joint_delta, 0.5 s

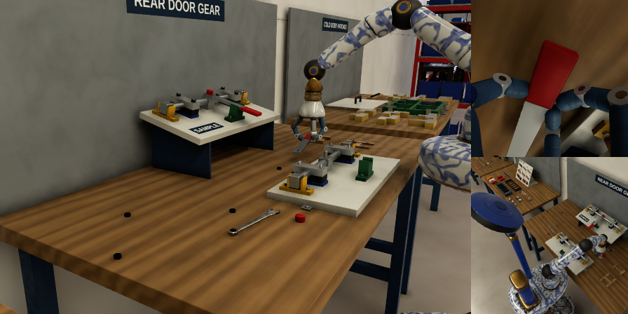R joints 22 52 28 84 -28 51 -165, 599 -38 43, 1 0 -100, -100 2 -1, 24, tips 0 -31 133, 11 10 127, -9 10 131. Torso joints 579. Base. Camera 87 1317 376, 50 -82 -26, -85 -52 0

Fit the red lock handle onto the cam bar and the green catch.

R500458504534518501538485t500523486i504485499m506480487 B500500500
